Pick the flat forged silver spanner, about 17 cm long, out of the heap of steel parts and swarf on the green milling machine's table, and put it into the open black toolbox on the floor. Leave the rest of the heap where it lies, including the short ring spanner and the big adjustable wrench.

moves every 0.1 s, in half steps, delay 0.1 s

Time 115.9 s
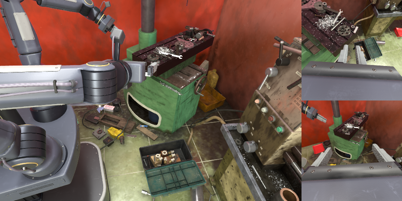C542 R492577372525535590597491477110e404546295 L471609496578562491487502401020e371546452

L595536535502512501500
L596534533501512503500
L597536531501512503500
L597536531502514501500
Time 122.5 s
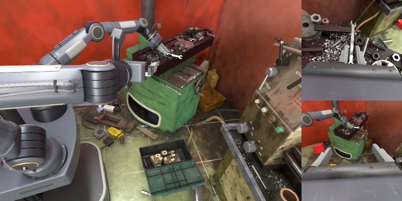C542 R492577372525535590597491477110e404546295 L532641514572564474464503407014e430594478

L498498499500500500497
hold
L499498497500500500497
hold
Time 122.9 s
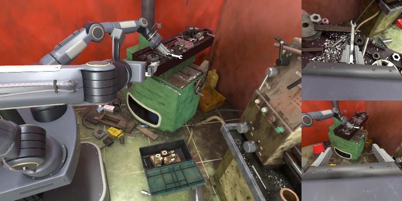C542 R492577372525535590597491477110e404546295 L531641514572564474464503407011e430594478

hold
hold
hold
hold
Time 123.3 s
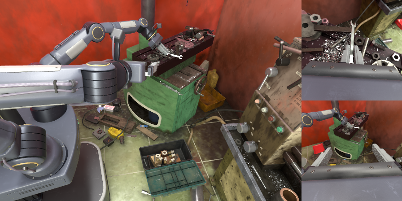C542 R492577372525535590597491477110e404546295 L532641514572564474463503407010e430595478

hold
hold
hold
hold
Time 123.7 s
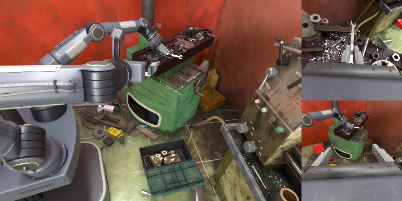C542 R492577372525535590597491477110e404546295 L532641514572564474463503407010e430594478

hold
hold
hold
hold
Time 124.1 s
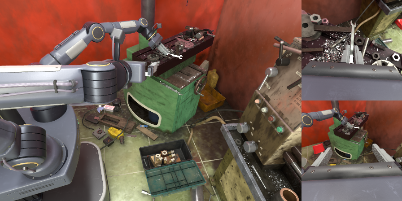C542 R492577372525535590597491477110e404546295 L532641514572564474463503407010e430595478

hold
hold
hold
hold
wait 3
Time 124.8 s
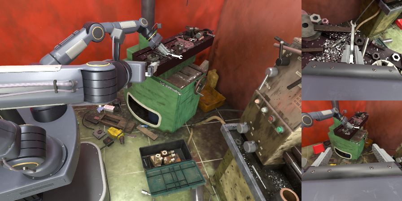C542 R492577372525535590597491477110e404546295 L532641514572564474463503407010e430595478

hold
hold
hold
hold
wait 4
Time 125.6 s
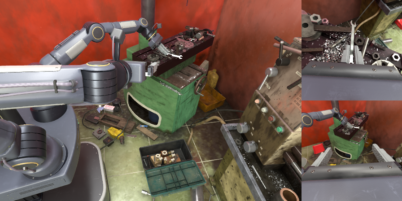C542 R492577372525535590597491477110e404546295 L532641514572564474463503407010e430595478

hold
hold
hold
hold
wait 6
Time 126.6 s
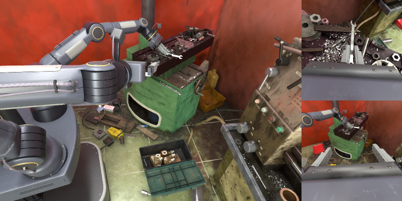C542 R492577372525535590597491477110e404546295 L532641514572564474463503407010e430595478

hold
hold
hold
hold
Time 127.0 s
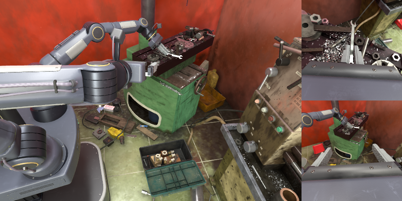C542 R492577372525535590597491477110e404546295 L532641514572564474463503407010e430595478

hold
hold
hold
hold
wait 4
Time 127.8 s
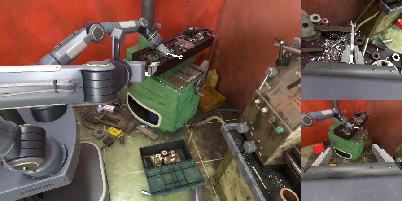C542 R492577372525535590597491477110e404546295 L532641514572564474463503407010e430595478

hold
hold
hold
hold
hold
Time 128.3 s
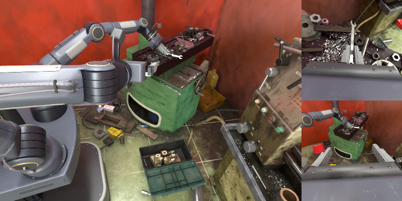C542 R492577372525535590597491477110e404546295 L532641514572564474463503407010e430595478

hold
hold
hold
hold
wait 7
